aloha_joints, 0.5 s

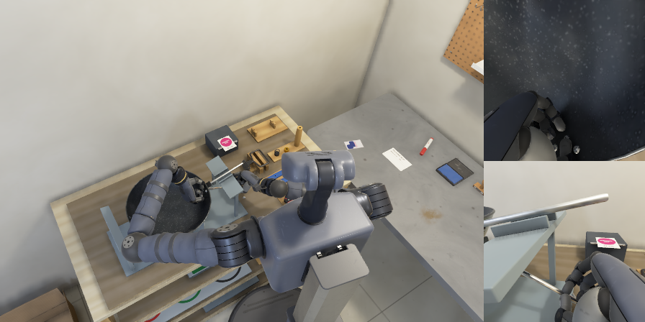R joints 28 24 -65 105 -6 -40 89, 493 79 85, 18 66 -73, 96 5 27, 0, tips 18 42 105, 19 56 107, 7 45 63, -11 43 56, -22 42 51. L joints 45 56 -46 102 98 -94 159, 460 209 167, 13 -84 -53, 58 -37 73, 4, tips 18 -34 106, 18 -61 108, 7 -44 74, -10 -40 66, -22 -39 60. Torso joints 728. Base. Camera -417 386 1478, 58 -22 -78, -33 -94 2
[0.782, 0.970, -0.811, 1.775, 1.706, -1.637, 2.769, 0.04, 0.018, -0.034, 0.106, 0.018, -0.061, 0.108, 0.007, -0.044, 0.074, -0.010, -0.040, 0.066, -0.022, -0.039, 0.060, 0.487, 0.419, -1.135, 1.837, -0.096, -0.706, 1.560, 0.00, 0.018, 0.042, 0.105, 0.019, 0.056, 0.107, 0.007, 0.045, 0.063, -0.011, 0.043, 0.056, -0.022, 0.042, 0.051, 0.728, 0.000, 0.000, 0.000]

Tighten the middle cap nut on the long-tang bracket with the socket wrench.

[0.781, 0.970, -0.810, 1.779, 1.706, -1.633, 2.770, 0.05, 0.018, -0.034, 0.107, 0.018, -0.060, 0.108, 0.007, -0.044, 0.074, -0.010, -0.040, 0.066, -0.021, -0.039, 0.060, 0.487, 0.418, -1.135, 1.837, -0.096, -0.707, 1.560, 0.00, 0.022, 0.064, 0.090, 0.028, 0.026, 0.074, 0.007, 0.045, 0.063, -0.010, 0.043, 0.056, -0.022, 0.042, 0.051, 0.728, 0.000, 0.000, 0.000]
